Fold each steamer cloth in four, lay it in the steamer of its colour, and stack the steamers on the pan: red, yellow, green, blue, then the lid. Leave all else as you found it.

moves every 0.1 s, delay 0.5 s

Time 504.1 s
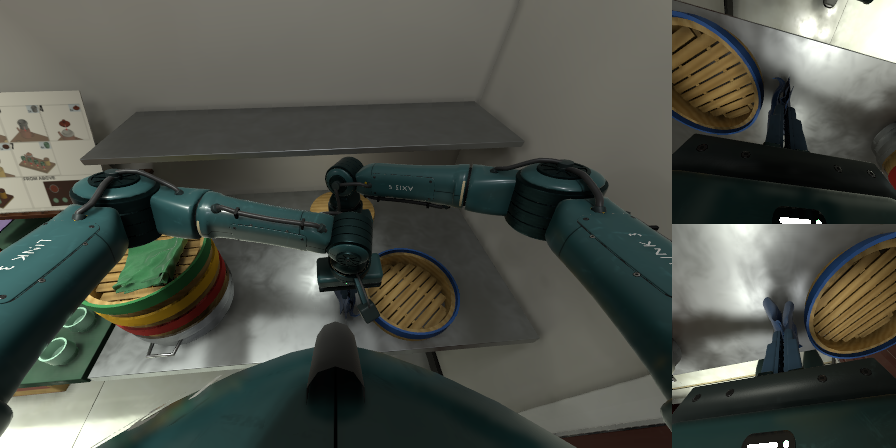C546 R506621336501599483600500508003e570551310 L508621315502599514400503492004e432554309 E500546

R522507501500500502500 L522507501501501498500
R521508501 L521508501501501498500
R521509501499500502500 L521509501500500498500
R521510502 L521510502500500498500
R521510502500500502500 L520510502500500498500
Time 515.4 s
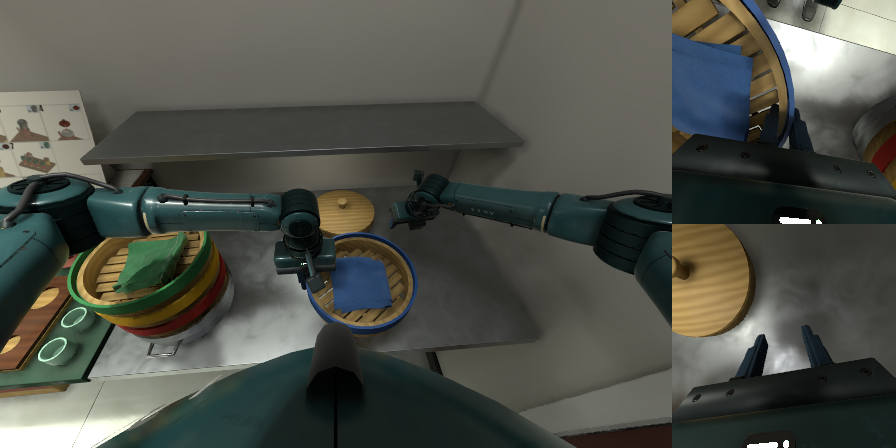C546 R547632378493590543599500516049e596556299 L484621320500600500400500493015e412552304 E500546

L474460504
L473462505
L473465505
L472473505
L470480505
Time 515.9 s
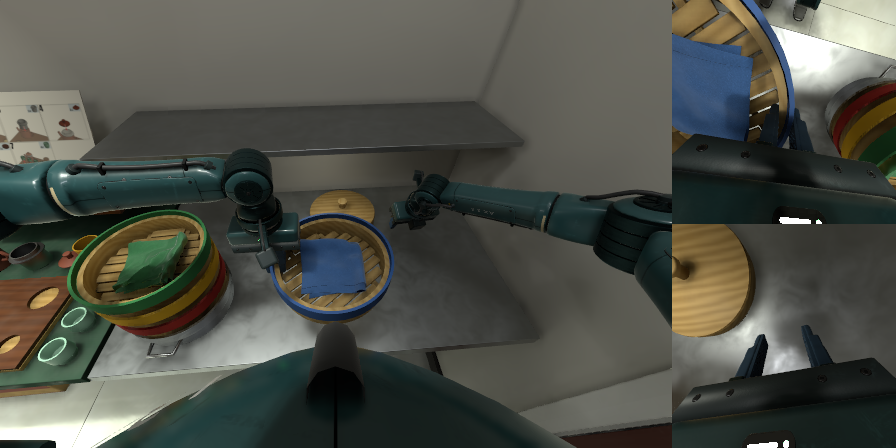C546 R547632378493590543599500516049e596556299 L469602319500600500400500493015e398542297 E500546

L467488504
L466495503
L464498502501500500500e481499475
L461499502e481498473
L458499501
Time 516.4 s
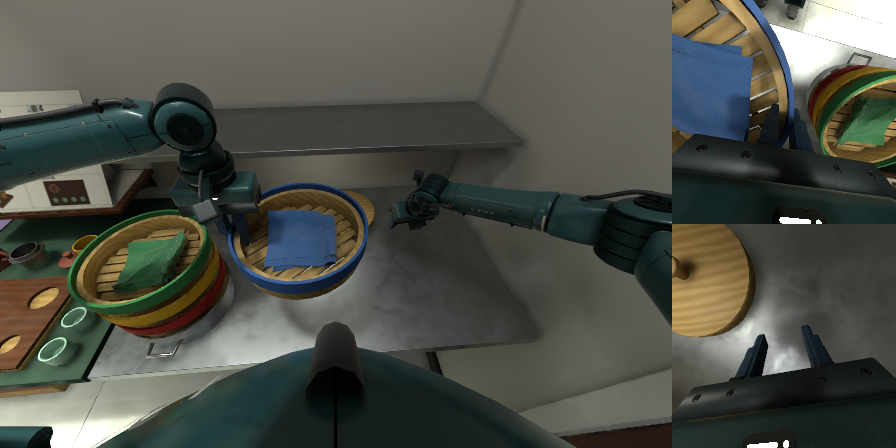C546 R547632378493590543599500516049e596556299 L455584322500600499400500493015e388534289 E500546

L457499501
L455500501
L455499501
L455499501
L455499501
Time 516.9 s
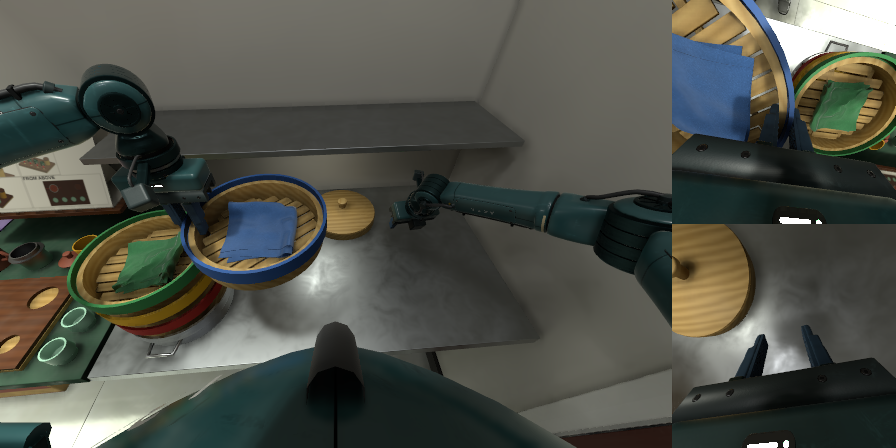C546 R547632378493590543599500516049e596556299 L439581323500600500400500493015e378533277 E500546

L456499501
L457499501
L457500500
L458503500
L460508500
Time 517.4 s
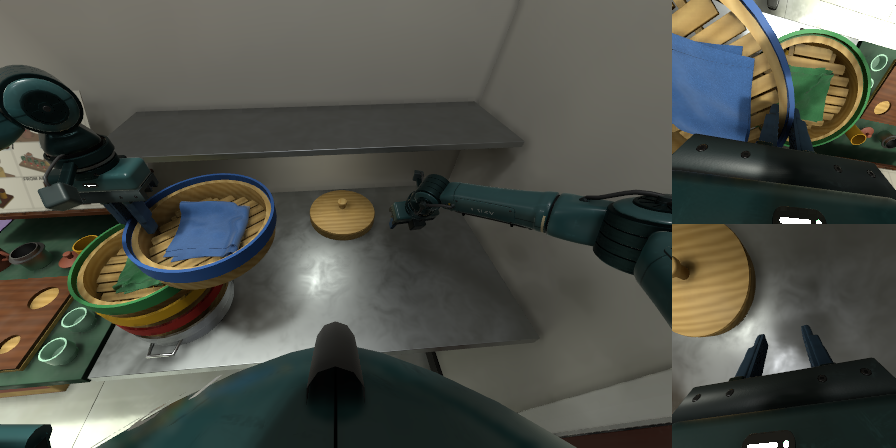C546 R547632378493590543599500516049e596556299 L413581324500600500400500493015e371536263 E500546

L462514501
L469514501
L478511500
L489506500
hold
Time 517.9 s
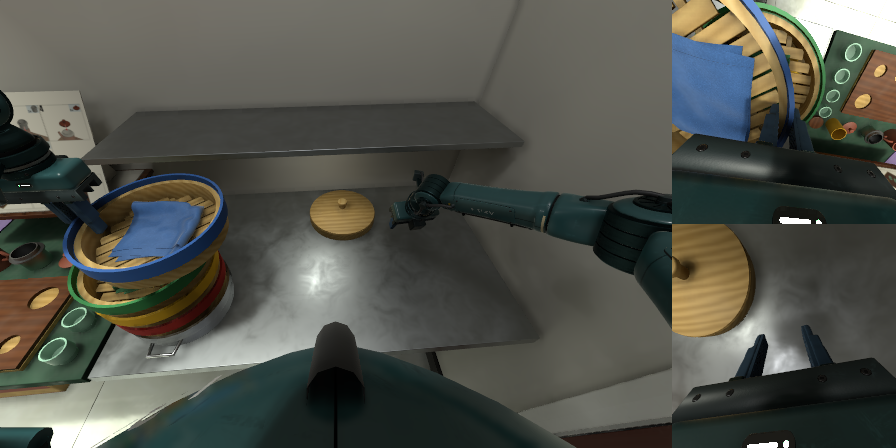C546 R547632378493590543599500516049e596556299 L391582324500600500400500493015e368537253 E500546

L500499500
hold
hold
L501500498
L501500497500500498500
